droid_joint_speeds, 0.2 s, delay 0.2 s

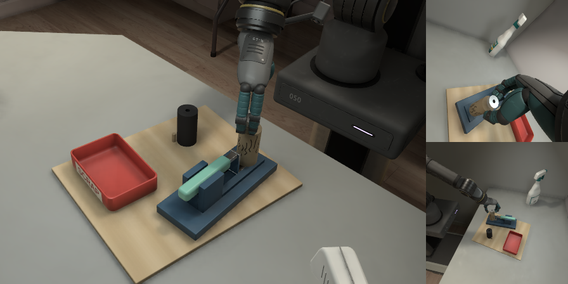R joints -2 1 -5 117 29 34 -47, 475 41 871, -2 -1 -100, 91 42 -2, 34, tips 13 16 105, 20 62 105, 5 63 106. Torso joints 391. Camera 918 315 1259, -61 -46 -65, -64 76 6

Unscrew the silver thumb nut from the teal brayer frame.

[0.00, 0.05, 0.42, -0.06, -1.93, 0.40, 3.06, 0.58, 0.000, 0.000, 0.000, 0.000, 0.000, 0.000, 0.000, 0.000, 0.000, 0.000]
